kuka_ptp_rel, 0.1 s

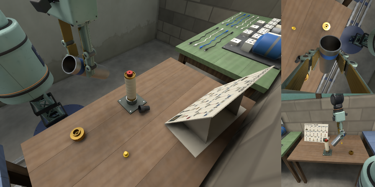R joints 63 31 132 -9 25 109, 238 -463 305, -11 9 -99, -27 95 11, 59. Torso joints 253. Camera 136 -888 584, 44 50 -74, 75 -67 0

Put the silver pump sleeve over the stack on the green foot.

PTP_REL {A1 -2.60, A2 -0.37, A3 -1.92, A4 -3.50, A5 4.08, A6 6.39}
GRIP(49.2)
